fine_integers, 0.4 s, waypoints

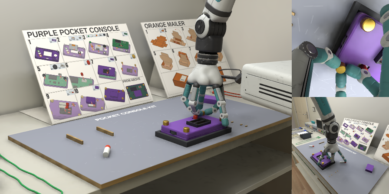R 442 115 46, -4 7 -100, 22 97 6, 14, tips 0 -14 132, 92 -30 144, 10 12 134, -8 13 134, -99 -32 140. Base. Camera -617 859 424, 86 -45 -25, -46 -89 2
44236,11508,4567,-3387,-30762,-1083,1370,0,-1363,13249,9236,-2981,14418,1036,1173,13379,-816,1290,13358,-9932,-3234,14026,0,0,0

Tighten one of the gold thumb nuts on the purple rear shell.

44182,11494,4540,-3387,-30755,-1076,2405,0,-1863,13249,10433,-3385,13617,1203,1558,13299,-1232,1707,13238,-10872,-3546,13378,27,-11,-2
